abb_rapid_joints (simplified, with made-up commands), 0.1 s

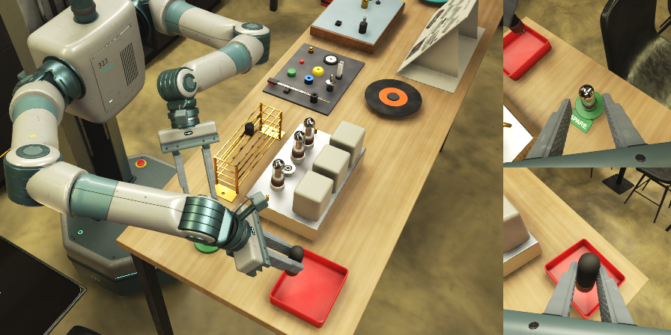R joints -62 136 58 64 -46 50 -32, 845 -358 142, 54 42 -73, 62 -79 0, 28. L joints 97 -9 -74 88 -113 81 50, 585 -299 135, 43 -44 -79, -72 -69 0, 48. Torso joints 526. Base. Camera 1019 -884 1048, -30 59 -75, 89 46 0
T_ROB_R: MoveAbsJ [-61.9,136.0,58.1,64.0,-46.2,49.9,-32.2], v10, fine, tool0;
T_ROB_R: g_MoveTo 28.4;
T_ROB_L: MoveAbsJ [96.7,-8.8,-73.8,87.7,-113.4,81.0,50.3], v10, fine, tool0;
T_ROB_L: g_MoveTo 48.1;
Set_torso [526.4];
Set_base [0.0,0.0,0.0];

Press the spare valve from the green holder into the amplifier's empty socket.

T_ROB_R: MoveAbsJ [-62.0,136.0,58.1,64.0,-46.2,49.9,-32.2], v10, fine, tool0;
T_ROB_R: g_MoveTo 0.0;
T_ROB_L: MoveAbsJ [95.6,-9.5,-74.9,86.1,-114.5,79.7,49.5], v80, fine, tool0;
Set_base [0.0,-0.1,0.0];
